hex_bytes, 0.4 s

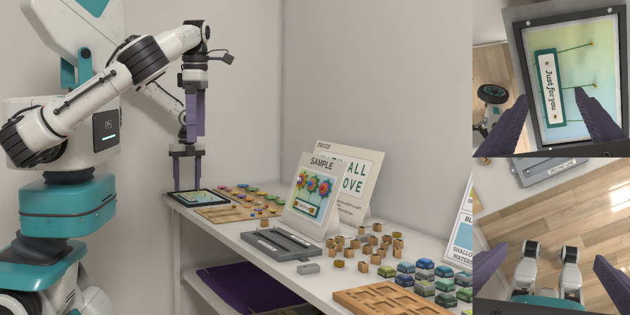R -104 144 1335, 0 100 0, -8 0 -100, 128. L -183 403 1901, -1 100 0, 90 1 43, 69. Base. Camera 448, 0 15 99, 100 0 0

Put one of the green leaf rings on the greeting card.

80080080080080080000080080080080080080075A800800800
